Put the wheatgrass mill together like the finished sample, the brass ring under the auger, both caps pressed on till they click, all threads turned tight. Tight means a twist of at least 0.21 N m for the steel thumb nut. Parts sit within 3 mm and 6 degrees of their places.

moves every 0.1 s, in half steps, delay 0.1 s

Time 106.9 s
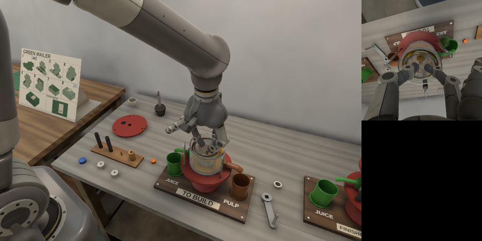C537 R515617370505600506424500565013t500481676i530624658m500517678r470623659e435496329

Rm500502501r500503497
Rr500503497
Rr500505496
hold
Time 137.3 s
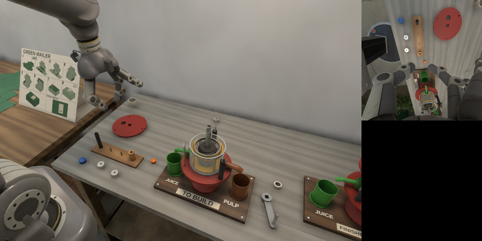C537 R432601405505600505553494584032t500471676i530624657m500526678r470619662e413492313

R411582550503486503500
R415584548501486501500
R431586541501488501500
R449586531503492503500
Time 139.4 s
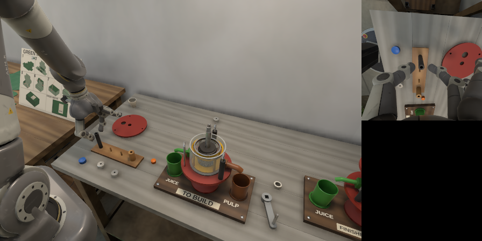C537 R410643417502600506543494590032t500471676i530624657m500526678r470619662e418500347

R500506500
hold
hold
Rt500504500m500496500
Rt500505500
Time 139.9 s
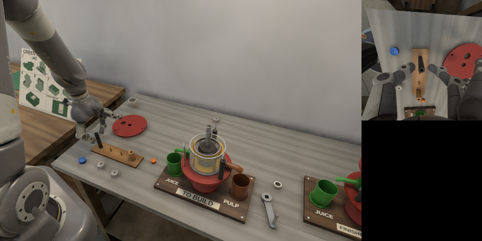C537 R409645417503600506543493590032t500472676i530624657m500526678r470619662e418500349

Rm500496500
Rt500504500m500495500
Rt500504500
Rt500504500m500495500
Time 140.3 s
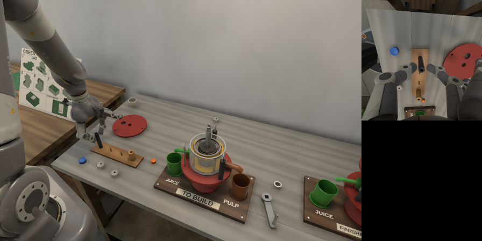C537 R409645417502600506543493590021t500477676i530624657m500521678r470619662e418500349

Rt500504500m500495500
Rt500504500m500495500
Rt500504500m500495500
Rt500504498i500499502m500494497r500505496
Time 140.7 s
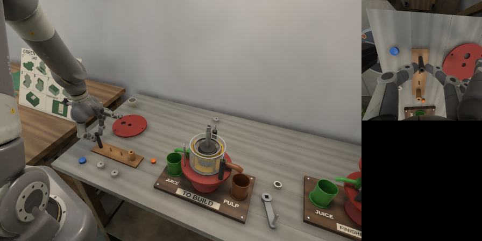C537 R409645417502600506543493590013t500480676i530624657m500517679r470619662e418500349

Rt500508497i500494505m500486494r500501499
Rt500512495i500493506m500480491r500497503
Rt500512495i500489509r500493506
Rt500513495i500493505m500481492r500493505
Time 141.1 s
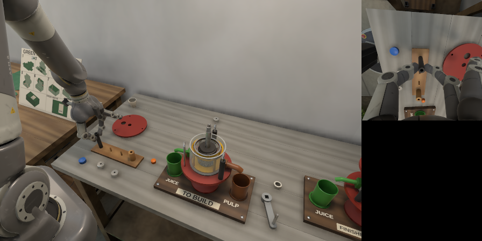C537 R409645417502600506543493590010t500481675i530616665m500515677r470617664e418500349

Ri500495503r500493505
hold
hold
R500492500i500503498r500501499
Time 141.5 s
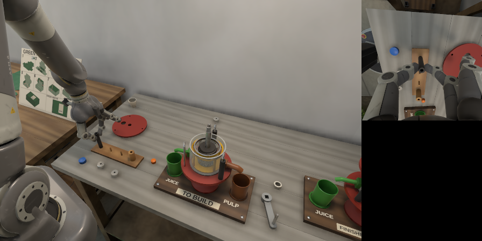C537 R409645417502600506543493590010t500482675i530604673m500515678r470607671e418500349

R500480500
R501454499
R507428496499498499500
R523410486499494499500
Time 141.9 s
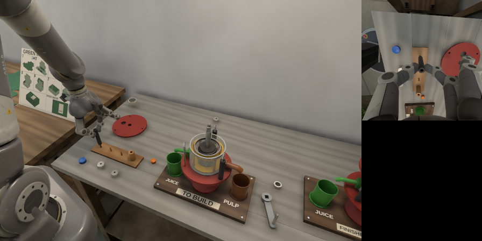C537 R410638416503600506543493590010t500482675i530604673m500515678r470603673e418499345

R540402477500492500500
R561402464500488500500
R578408456499486501500
R585414452497484500500
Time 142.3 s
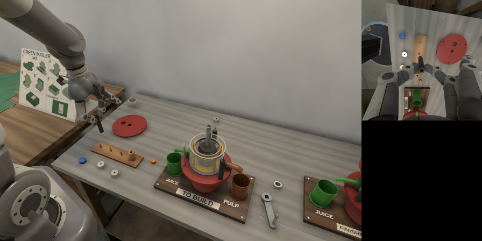C537 R422614409502600507535493594010t500482675i530604673m500515678r470603673e415493321

R588416452499482499500
R588416452499482499500
R589418450497484500500
R595428447497482500500
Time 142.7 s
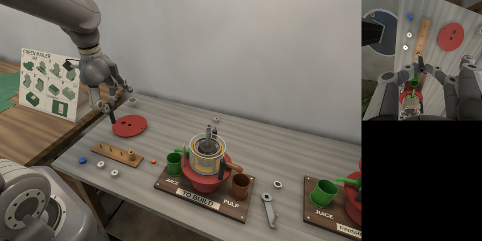C537 R439598400501600508523492597010t500482675i530604673m500515678r470603673e412492308

R600440445497480500500
R604462440499480499500
R607484440499480499500
R607496440496480499500
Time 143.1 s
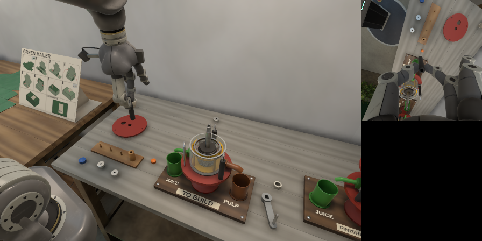C537 R463587386500600508507492599010t500482675i530604673m500515678r470603673e410492301

R609500442497480497500
R609502439499480499500
R603502439499480499500
R590502449499482499500
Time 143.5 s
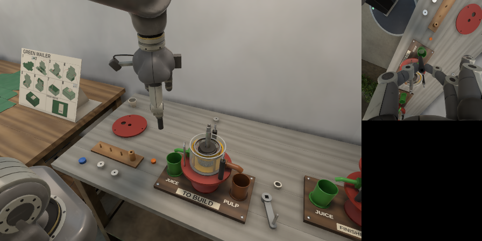C537 R486587373499600507491493599010t500482675i530604673m500515678r470603673e415492306

R573500460499486499500
R547502473499492499500
R524508484500496497500
R510512496
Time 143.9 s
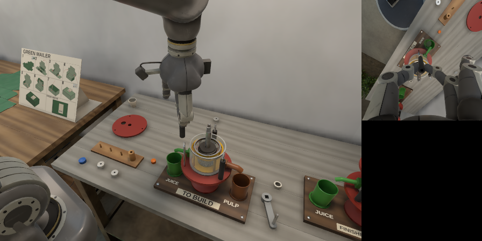C537 R498588366498600507483493598010t500482675i530604673m500515678r470603673e419492310

R503514500
hold
hold
hold
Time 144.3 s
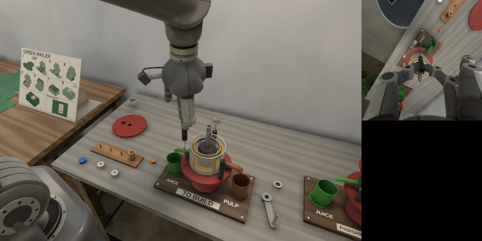C537 R498589366499600507483493598010t500482675i530604673m500515678r470603673e419492311

R500502500
R500506500
R499506499
R499506499
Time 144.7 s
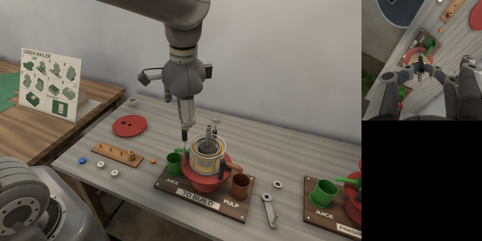C537 R498590366499600507483493598010t500482675i530604673m500515678r470603673e419492311

R500506500
R500506500
R500506500
R500508500
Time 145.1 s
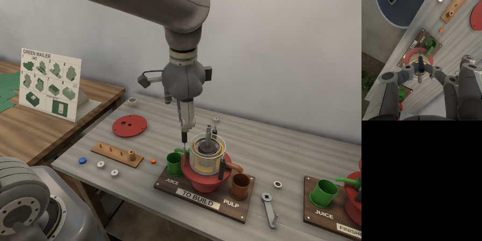C537 R498592366499600507483493598010t500482675i530604673m500515678r470603673e419492311

R500508500
R500508500
R500506500
hold
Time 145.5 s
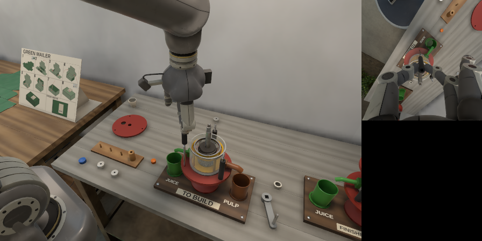C537 R498593366499600507483493598010t500482675i530604673m500515678r470603673e420492312

hold
hold
R500506500
R500514500
R500530500
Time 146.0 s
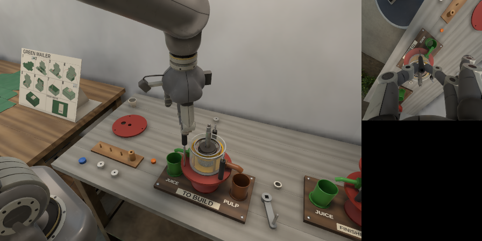C537 R498595366499600507483493598010t500482675i530604673m500515678r470603673e420492312

R500542500
R500548500
R500550500
R500548500500500500500
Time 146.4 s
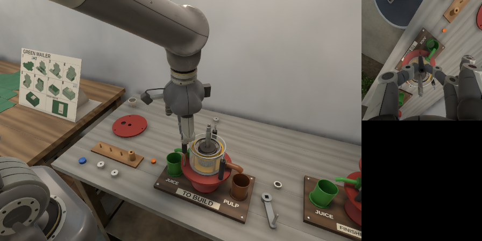C537 R498604366499600507483493598010t500482675i530604673m500515678r470603673e422492315

R500550500
R500548500
R499546499
R500532500
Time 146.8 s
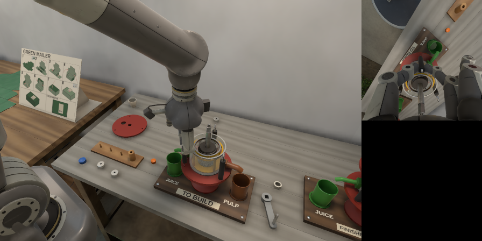C537 R498616366499600506483493598010t500482675i530604673m500515678r470603673e427493320

R500518500t500510496i500503498m500486494r500504498
R500508500t500503499i500501499m500495498r500501499
Rt500499500i500501500m500501500r500499500
Rt500498500m500502500r500499501
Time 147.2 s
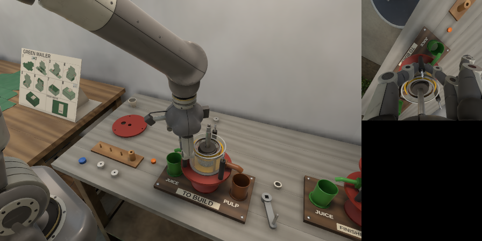C537 R498619366499600507483493598012t500481676i530603674m500517678r470603673e428494322

Rt500497500i500502499m500503500r500496502
Rt500496500m500503500
Rt500494500i500510493m500506500r500511493
Ri500510493r500516490
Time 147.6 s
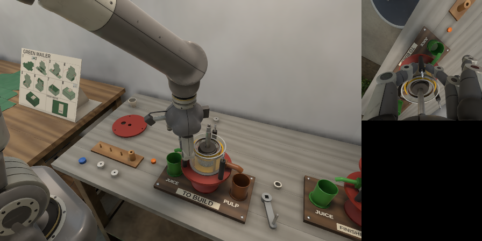C537 R498619366499600507483493598019t500478676i530605672m500520678r470600675e428494322

Ri500509493r500518487
Ri500510492m500502500r500512491
Ri500510491r500509492
Ri500508493r500505496
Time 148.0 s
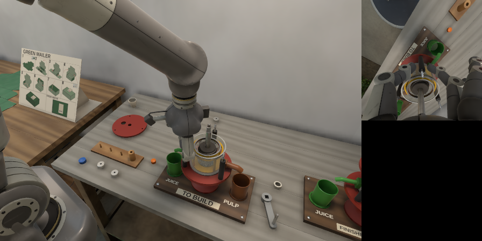C537 R498619366499600507483493598027t500474676i530618663m500524678r470619662e428494322

Ri500505496r500504496
hold
Rr500502498
R499498499
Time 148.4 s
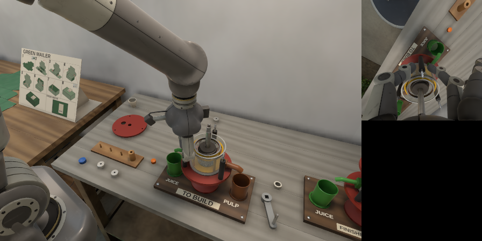C537 R498619366499600507483493598028t500474676i530625657m500524678r470624657e428494322

R499490499
R500476500
R501450501
R499432504500502500500t500495500m500504500
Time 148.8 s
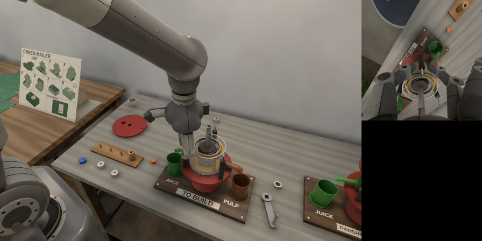C537 R498613366499600507483493598028t500473676i530625657m500524678r470625657e425493319

R487436518500512500500t500487500m500513500
R475454537499524501500t500479500m500521500
R461476565497538500500t500475500m500525500
R448492586497552500500t500477500m500522500
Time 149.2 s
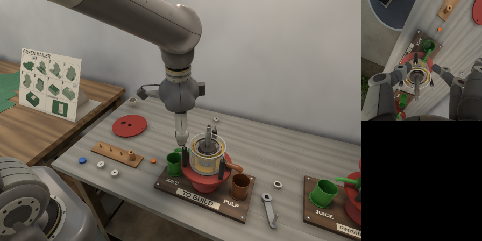C537 R493602374500600506501494600065t500455676i530625657m500544678r470625657e421492315

R441500594499558501500
R439500595499560501500
R438500596499560501500
R438500599499560501500
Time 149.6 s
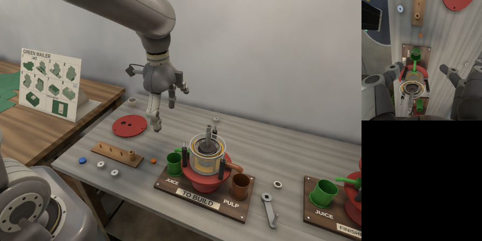C537 R482602393502600504540496592093t500441676i530625657m500557678r470625657e422493320

R437506601500562503500
R437516601501564501500
R435532602501564501500
R435552602500564503500
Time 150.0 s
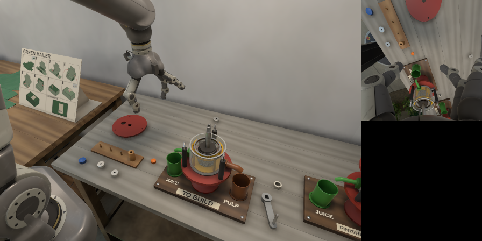C537 R468604415503600501578497563094t500440676i530625657m500557678r470625657e424495332

R438568599500562503500e496534595
R441578596501560501500
R441582594501558501500
R445586592501558501500
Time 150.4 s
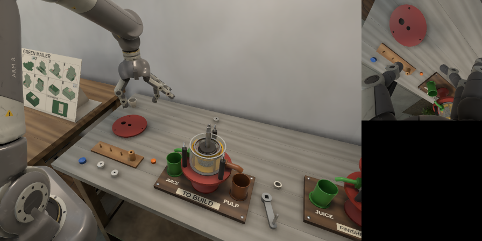C537 R453619437501600499598499520094t500440676i530625657m500557678r470625657e424503352

R451590584504552501500
R461592565504542501500
R475586543503528500500
R490576521503514500500
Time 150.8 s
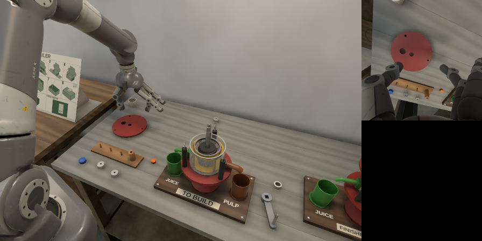C537 R443641454500600498599500483094t500440676i530625657m500557678r470625657e420518375

R499556507
R504530499503502500500
R503512497
R501504499
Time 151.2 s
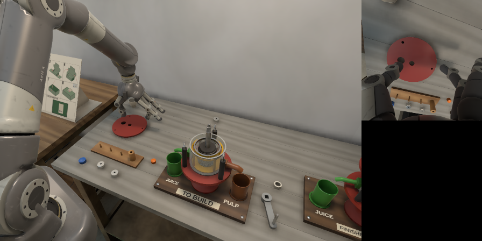C537 R442649455500600499598500481094t500440676i530625657m500557678r470625657e420522379

hold
hold
R499504499
R497508497
R496518496500498500500
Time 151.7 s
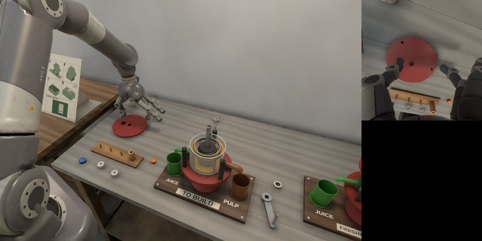C537 R442650455500600500598500481094t500440676i530625657m500557678r470625657e420522379

R496526496
R497532497
R499530499
R500520500
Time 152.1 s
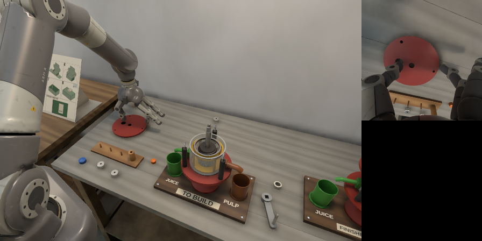C537 R441656454500600500598500482094t500440676i530625657m500557678r470625657e420524382

R501512499
hold
R500502500
Rt500505500
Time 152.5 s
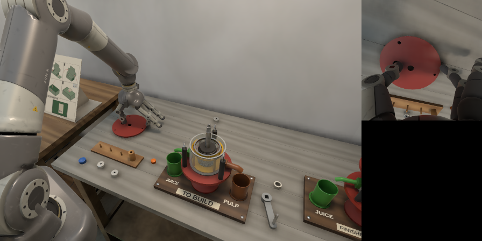C537 R441659454500600500598500482094t500441676i530625657m500558678r470625657e420525382

Rt500501500
Rt500506500i500499501m500491500r500498502
Ri500497502r500495504
Ri500497503r500494505
Rt500506500i500497502m500492500r500494505
Rt500508500i500494504m500490500r500495504
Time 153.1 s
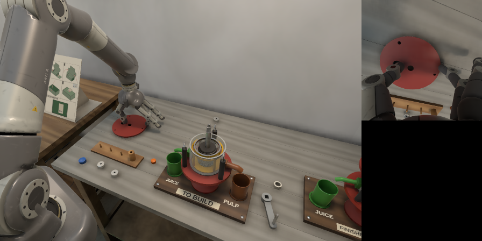C537 R442658454500600500598500481086t500444676i530622660m500553678r470620661e420525382

Rt500508500i500495504m500488500r500495504
Rt500509499i500494504m500487499r500496503
Rt500508500i500495504m500486499r500496503
Rt500508499i500495503m500485498r500496502
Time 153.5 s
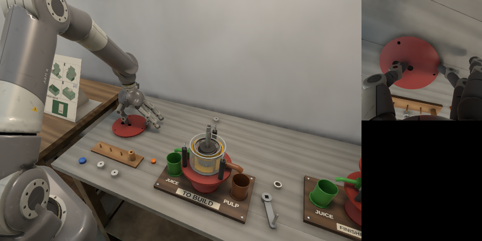C537 R442658454500600500598500481077t500450676i530615665m500550678r470614665e420525382

Rt500509499i500496503m500484498r500497502
Rt500510499m500482498r500497502
Ri500497502m500481498
Rt500511499i500497502m500480498r500497502
Rt500512498i500497502m500478497r500497502
hold
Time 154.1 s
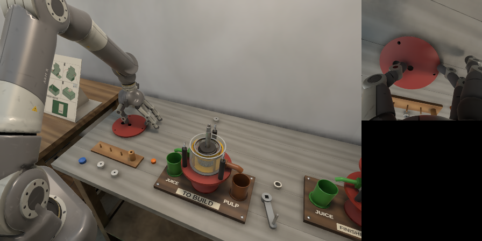C537 R442658454501600500598499481077t500450676i530607670m500550678r470608670e420525382

Rt500514498i500497502m500476496r500497502
Rt500515498i500497502m500475496r500497502
Rt500516498i500497502m500473496r500497502
hold
Rt500517498i500497501m500471495r500497501
Rt500518497m500469494
Rt500519497i500497501m500468494r500497501
Rt500520497i500497501m500467494r500497502
Rt500521497i500497502m500466493r500497502
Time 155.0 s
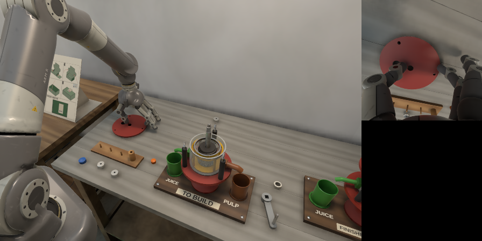C537 R442658454501600500598499481077t500450676i530600673m500550678r470601673e420525382

Ri500497502m500465493r500497502
Rt500522496i500497502m500463492r500497501
R499502499
R499496499t500523496i500497501r500497501
R499482499
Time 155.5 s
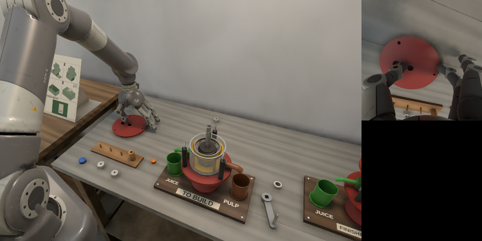C537 R442658454501600500598499481077t500450676i530597675m500550678r470597675e420525382

R504450496501496501500
R511418489501492501500
R530398470499484501500
R548394452499472501500
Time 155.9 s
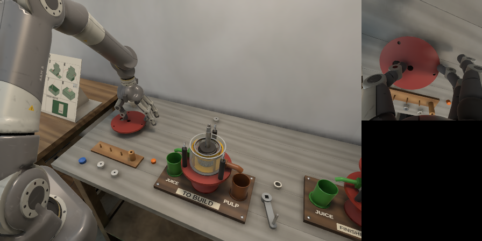C537 R443649453500600501599500485078t500449676i530595676m500550678r470596676e420520377

R562398438499464501500
R568404429499460501500
R570408426499456501500
R572408425499456501500
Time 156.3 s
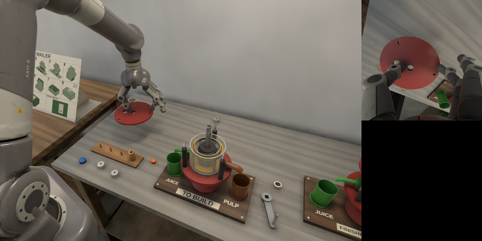C537 R457625438500600500599500514078t500448676i530595676m500550678r470595676e426505356

R573410423499456501500
R572410425499456501500
R572410425497458500500
R573410423497458500500
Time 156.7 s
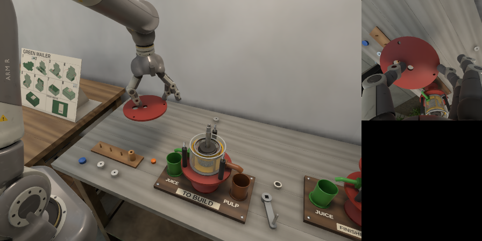C537 R470608424500600501590500543078t500448676i530595676m500550678r470595676e427499343

R575412422499456501500
R576418421499454501500
R580436416497452500500
R585458412497448500500
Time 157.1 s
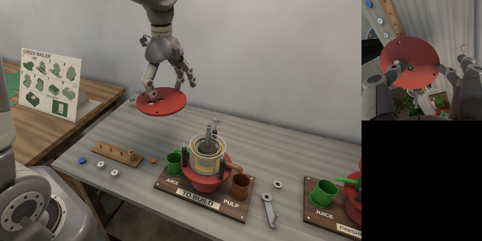C537 R486589407500600501571499571078t500448676i530595676m500550678r470595676e427495331

R589478411499448501500
R587492412499450501500
R575498422497456500500
R561498436499464499500
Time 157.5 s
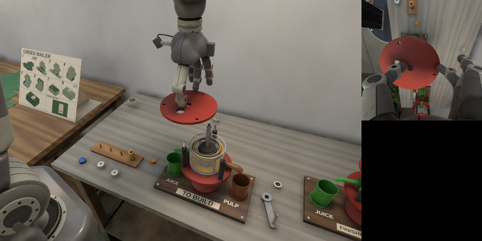C537 R505584388499600501538500593078t500448676i530595676m500550678r470595676e430495326

R538502459499476499500
R520506477499488499500
R506510494
R500510500
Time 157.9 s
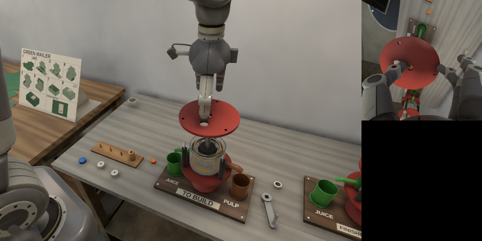C537 R515585378500600501519499598078t500448676i530595676m500550678r470595676e433495326

R500506500
R500502500497500500500
hold
hold
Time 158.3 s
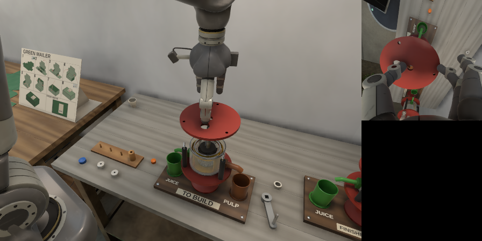C537 R515587378500600500519500598078t500448676i530595676m500550678r470595676e433496327

hold
R499500499
R500504500500500503500
R500506500
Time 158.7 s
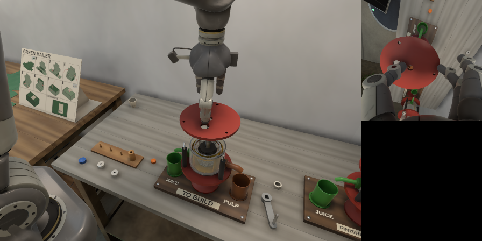C537 R515587378500600500519500598078t500448676i530595676m500550678r470595676e433496327

R501508499
R499508499
R499508499
R500508500
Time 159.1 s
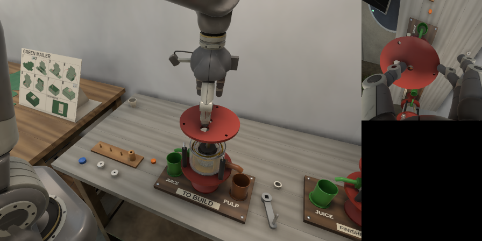C537 R515589378498600500519500598078t500448676i530595676m500550678r470595676e434496327

R500508500
R500508500
R500506500
R500508500
